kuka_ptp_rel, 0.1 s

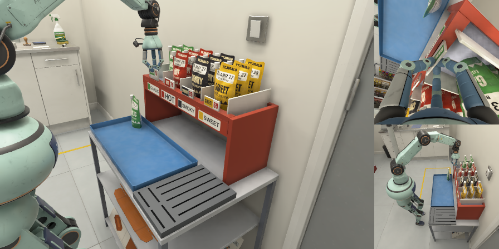R joints -23 44 68 -9 65 26, 573 215 316, 1 -11 -99, 100 1 1, 0, tips 0 -11 145, 4 4 145, -6 4 145. Torso joints 306. Base. Camera 57 -773 571, 52 73 -44, 82 -58 2

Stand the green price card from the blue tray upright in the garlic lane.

PTP_REL {A1 0.37, A2 -0.15, A3 0.71, A4 0.92, A5 -0.92, A6 -0.72}
GRIP(11.3)
